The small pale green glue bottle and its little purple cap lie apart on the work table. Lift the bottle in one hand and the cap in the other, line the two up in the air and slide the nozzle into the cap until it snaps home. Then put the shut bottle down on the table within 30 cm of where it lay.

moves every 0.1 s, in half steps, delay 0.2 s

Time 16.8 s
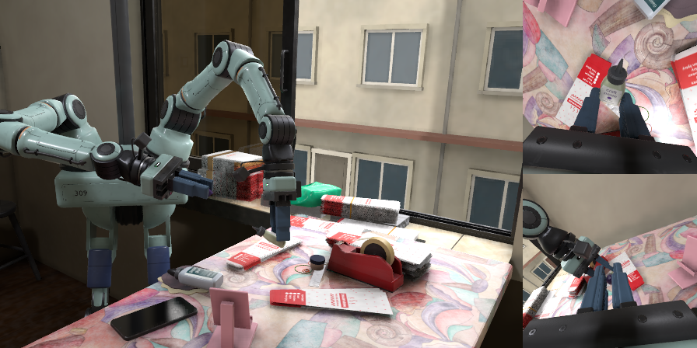C514 R474565480595518474469532410013e349543520 L510593484502596473476526593031e481501560

R551500510 L446462504485488538500
R535500506 L452460500487490531500
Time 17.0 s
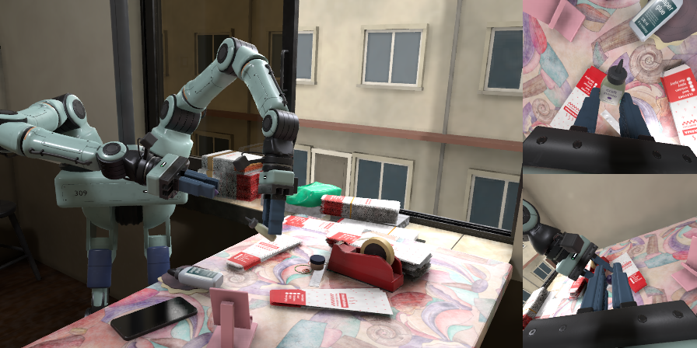C514 R478565481595518474469532410013e351543520 L505590485490594468469528591031e484500563

L461464498490492523500
L475476497495496515500
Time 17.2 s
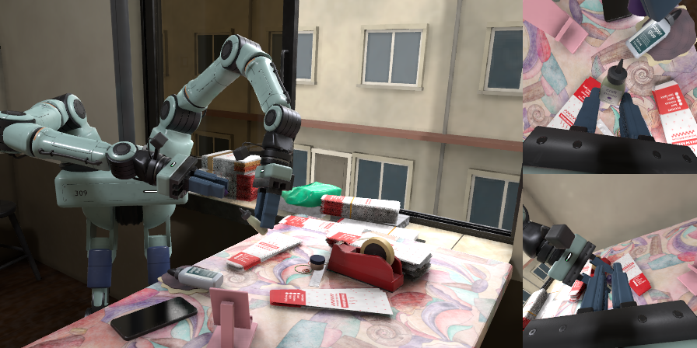C514 R483565482595518474469532410013e356544520 L500586485481591464463527589031e486498567

L488488498
hold
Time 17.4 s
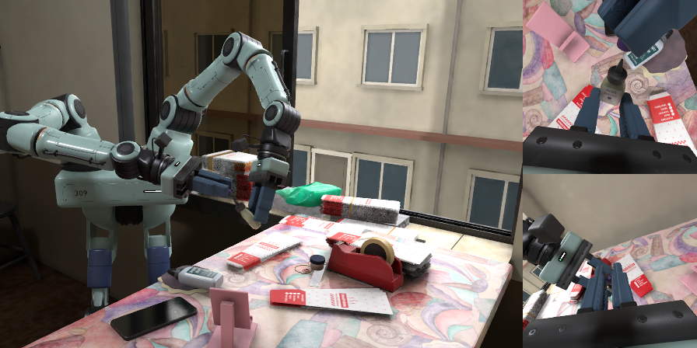C514 R484565482595518474469532410013e358544520 L497583485476589461459527587031e487496569

hold
hold
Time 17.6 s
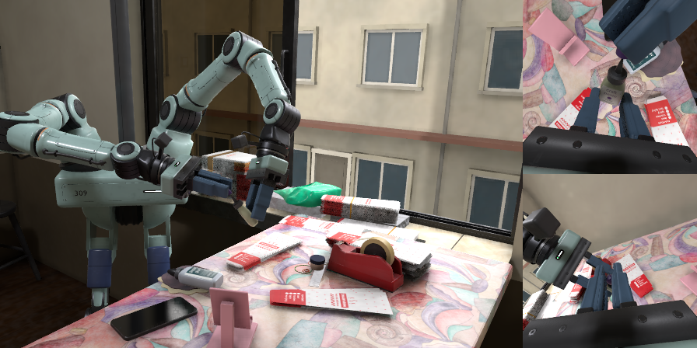C514 R484565482595518474469532410013e358544520 L496582485474588460458527587031e487496570

L496496500
L493490499499500503500
L488486498
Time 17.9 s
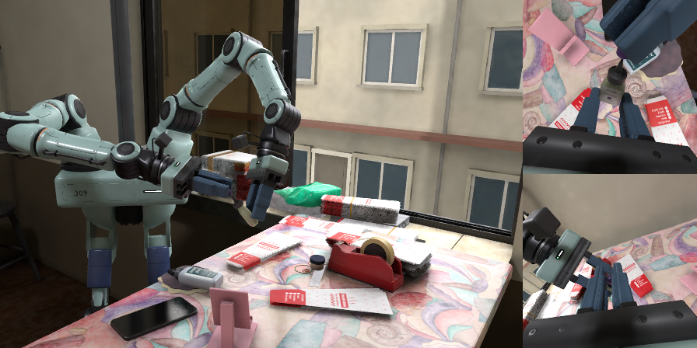C514 R484565482595518474469532410013e358544520 L496582485474588460458527587031e487496570

L489484500
L487486499
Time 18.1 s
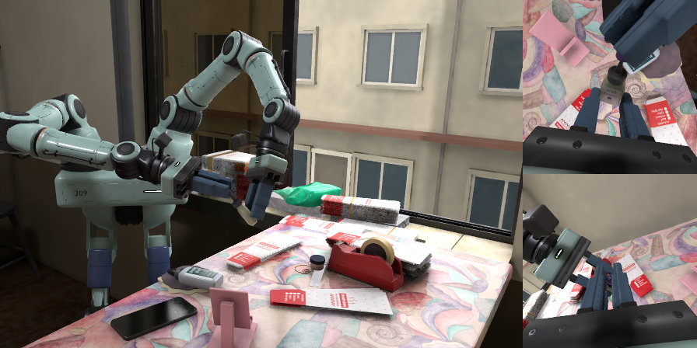C514 R484565482595518474469532410013e358544520 L495581485474588460458527587031e487495570

L488486498
L489488500
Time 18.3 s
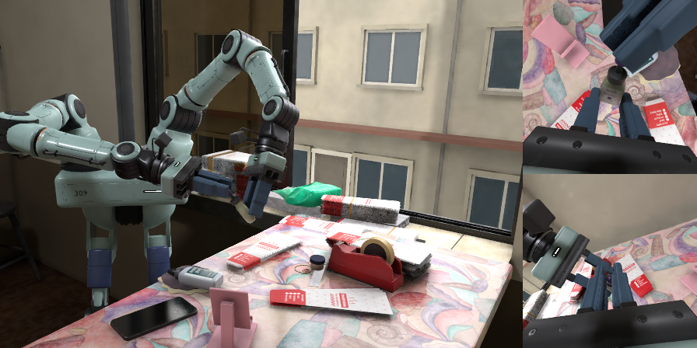C514 R484565482595518474469532410013e358544520 L494580485473588460458527587031e487495571

L491488499
L491488499
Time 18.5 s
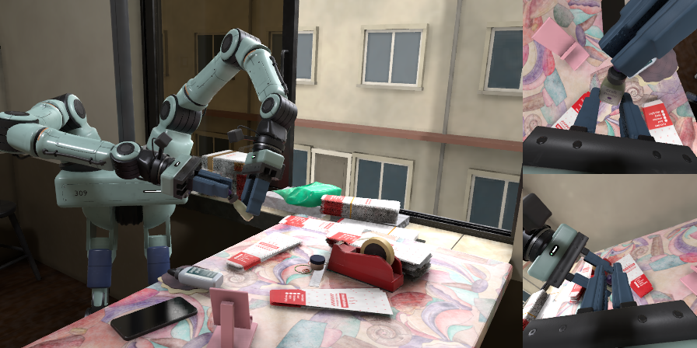C514 R484565482595518474469532410013e358544520 L493579485473588460458527587031e486494571

L491488499
L490488497
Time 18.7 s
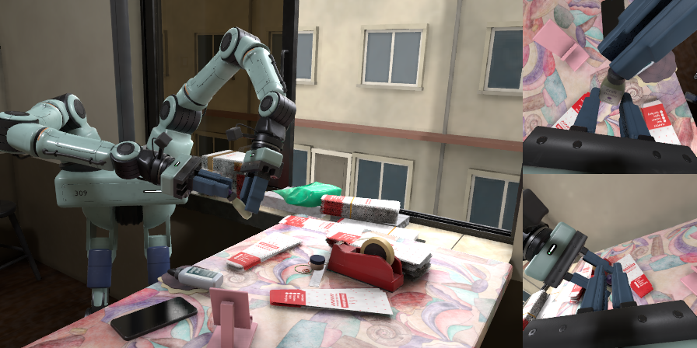C514 R484564482595518474469532410013e358544520 L493578485473588460457527587031e486493571

L488486498
hold
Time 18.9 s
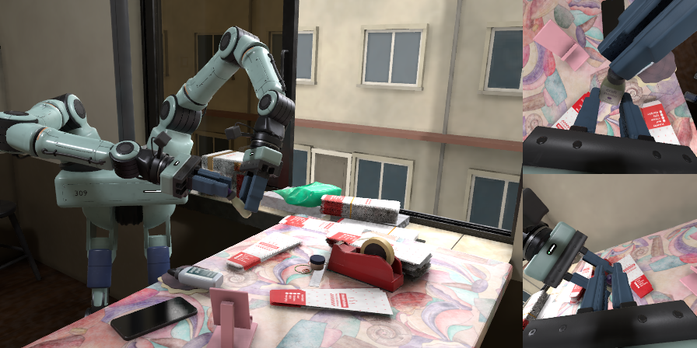C514 R484564482595518474469532410013e358544520 L493578485474588460457526586031e485493571

hold
hold
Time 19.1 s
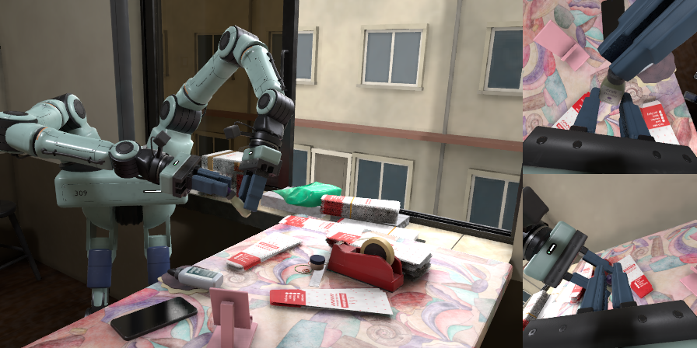C514 R484564482595518474469532410013e357544520 L492577485474588460457526586031e485492571

L497498497
L502504499
L506508500
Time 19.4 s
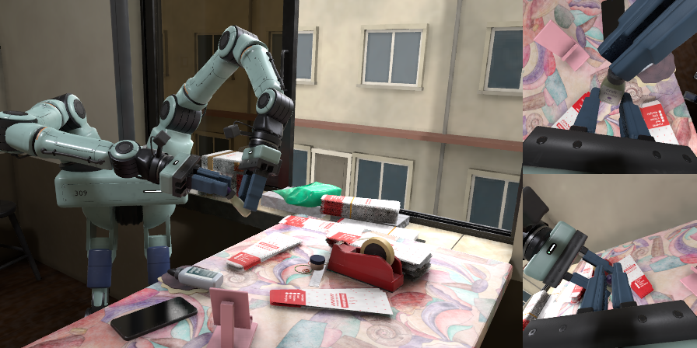C514 R484564482595517474469532410013e357544520 L492577485475588460457526586031e485492571

L509510501
L509508501
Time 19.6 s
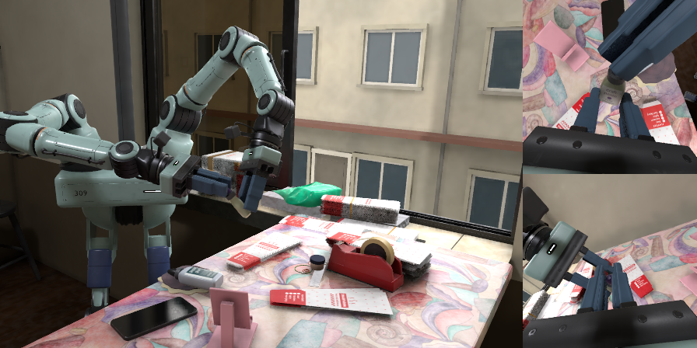C514 R484564482595518474469532410013e357544520 L492578485474588460458526587031e485493571

hold
hold
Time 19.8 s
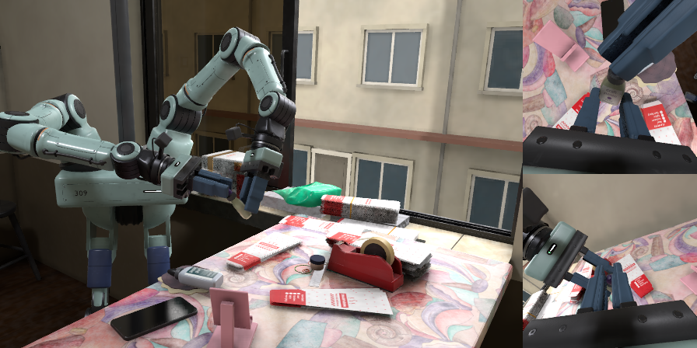C514 R484565482595518474469532410013e358544520 L493578485473588460458527587031e486493571

hold
hold
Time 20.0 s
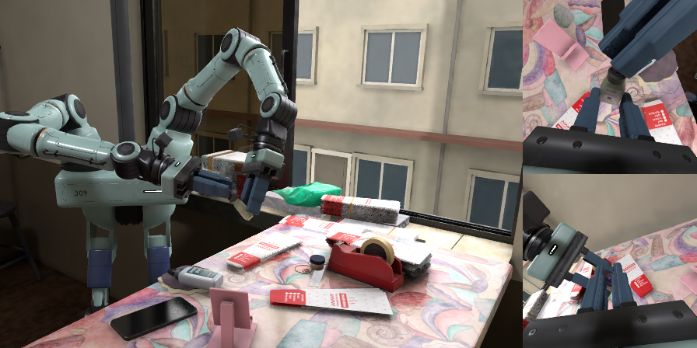C514 R484565482595518474469532410013e358544520 L494579485473588460458527587031e486494571

L507510501
L512518502
L518524502
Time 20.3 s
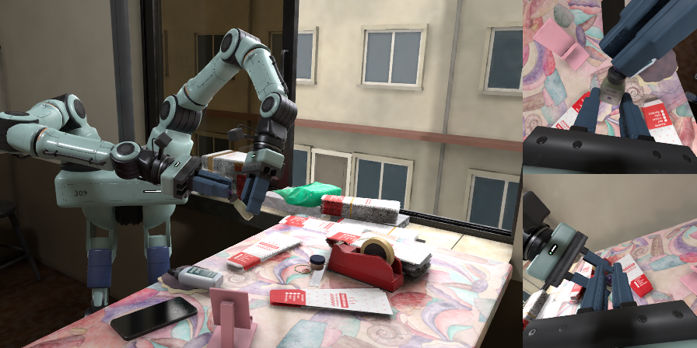C514 R484565482595518474469532410013e358544520 L494579485473588460458527587031e486494571

L516522502
L512514502
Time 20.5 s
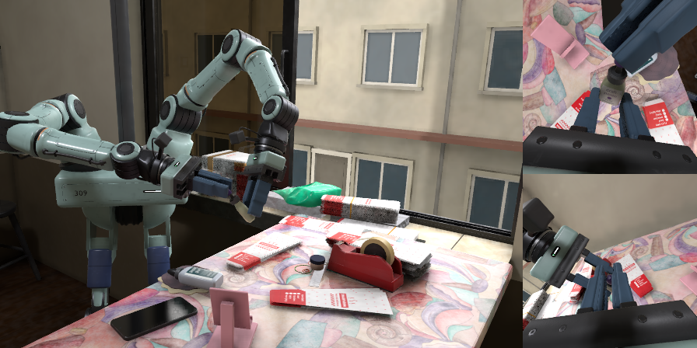C514 R484565482595518474469532410013e358544520 L495581485473588460458526587031e486495571

hold
L502500499
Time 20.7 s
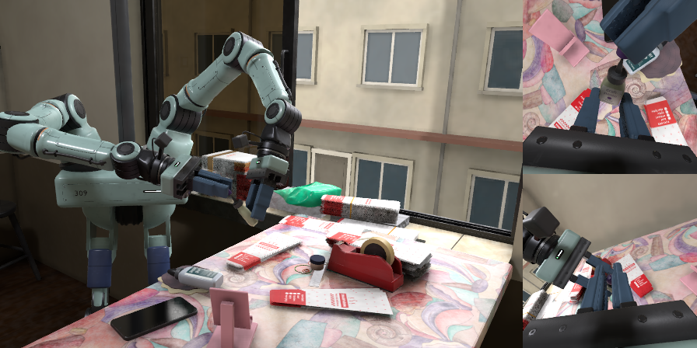C514 R484565482595518474469532410013e358544520 L496583485473588460458526587031e487496570

hold
hold
L495494498499500503500
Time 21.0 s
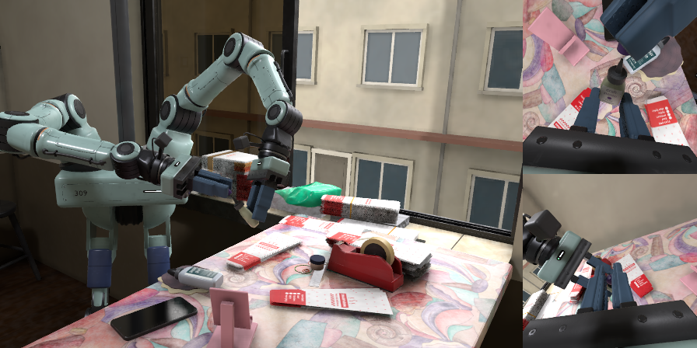C514 R484565482595518474469532410013e358544520 L497583485473588460458527587031e488496570

L488490498500500504500
L486484497500500504500
L485484500
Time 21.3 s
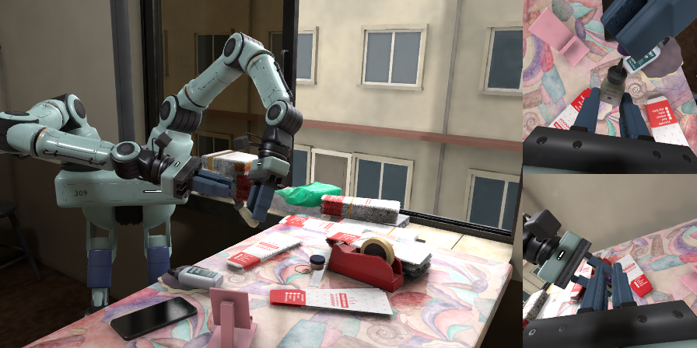C514 R484565482595518474469532410013e358544520 L496583485472587460457526587031e488496570

L487482499
L487484499
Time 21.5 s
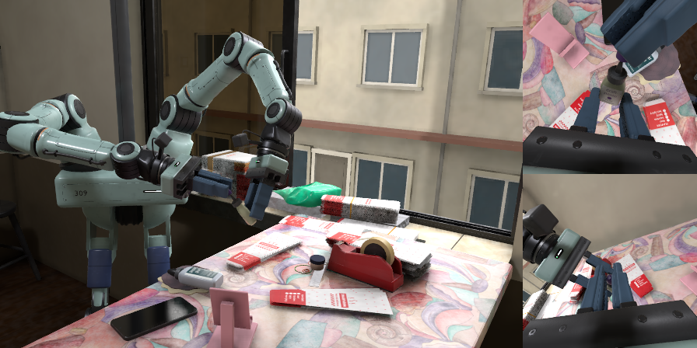C514 R484565482595518474469532410013e358544520 L495581485471587460457526587031e488496570

L488486498
L491488499
